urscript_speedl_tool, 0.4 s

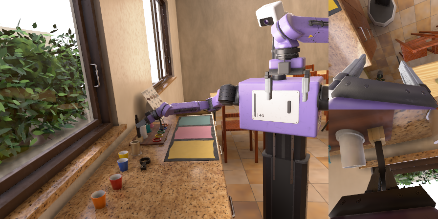R -210 413 1416, -89 43 15, -16 1 -99, 17. L 383 168 731, 0 100 0, 78 0 -63, 94. Base. Camera 543, -2 23 97, 99 10 0

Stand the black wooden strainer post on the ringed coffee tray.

speedl(in_tool([0.006, 0.000, 0.002, 0.00, 0.00, 0.00]), a=5) # right
rq_move(255) # right
speedl(in_tool([0.000, 0.000, 0.000, 0.00, 0.00, 0.00]), a=5) # left
rq_move(0) # left
set_base([0.000, 0.000, 0.000])
